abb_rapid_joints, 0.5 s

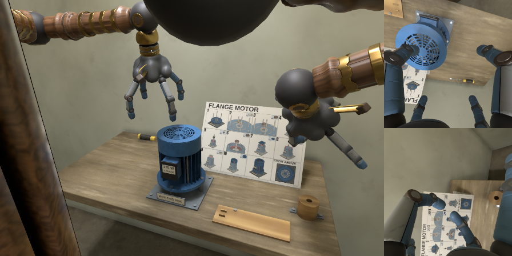R joints 77 98 -126 146 5 -77 -40, 580 -409 291, 78 -27 -57, -33 61 -73, 22, tips 0 -21 163, 146 0 158, 0 21 163, -146 0 157. L joints 40 85 -90 131 74 -97 58, 548 98 325, 20 6 -98, -84 53 -14, 176, tips 0 97 179, 98 0 179, -1 -98 179, -98 0 179. Torso joints 421. Base. Camera -138 -316 569, 85 35 -39, 37 -93 -2
T_ROB_R: MoveAbsJ [76.8,97.5,-126.1,145.8,5.4,-77.0,-39.6], vmax, fine, tool0;
T_ROB_R: g_MoveTo 22.2;
T_ROB_R: Set_thumb [0.0,-21.1,163.1];
T_ROB_R: Set_index [145.6,0.0,157.6];
T_ROB_R: Set_middle [-0.2,20.7,163.4];
T_ROB_R: Set_ring [-145.6,0.0,157.3];
T_ROB_L: MoveAbsJ [40.0,85.1,-89.7,130.7,74.3,-96.9,57.7], vmax, fine, tool0;
T_ROB_L: g_MoveTo 175.7;
T_ROB_L: Set_thumb [0.0,97.4,178.7];
T_ROB_L: Set_index [97.6,0.0,179.2];
T_ROB_L: Set_middle [-0.6,-97.9,179.2];
T_ROB_L: Set_ring [-98.2,0.2,179.3];
Set_torso [420.9];
Set_base [0.0,0.0,0.0];

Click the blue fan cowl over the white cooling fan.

T_ROB_R: MoveAbsJ [76.9,97.8,-125.9,145.8,5.8,-76.8,-39.6], vmax, fine, tool0;
T_ROB_R: Set_index [144.9,0.0,158.2];
T_ROB_R: Set_ring [-145.2,0.0,158.1];
T_ROB_L: MoveAbsJ [61.5,89.7,-104.1,144.9,44.1,-90.9,51.0], vmax, fine, tool0;
T_ROB_L: g_MoveTo 176.3;
T_ROB_L: Set_thumb [0.0,97.4,178.8];
T_ROB_L: Set_index [98.4,0.0,179.0];
T_ROB_L: Set_middle [-0.6,-98.2,179.1];
T_ROB_L: Set_ring [-98.0,0.2,179.3];
Set_torso [418.2];
Set_base [-0.1,0.1,0.0];
